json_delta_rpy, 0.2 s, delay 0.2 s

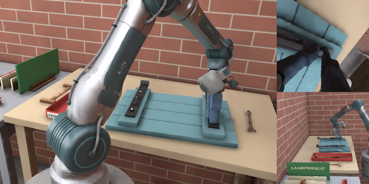R 404 -333 57, -30 -8 -95, -92 -25 31, 12. Base. Camera -460 -280 518, 88 23 -41, 27 -96 4

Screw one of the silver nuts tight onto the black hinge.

{"arm": {"position": {"x": 0.7, "y": 1.7, "z": -0.1}, "rotation": {"roll": 0.0, "pitch": 0.0, "yaw": -21.6}, "grip": 0.09}}
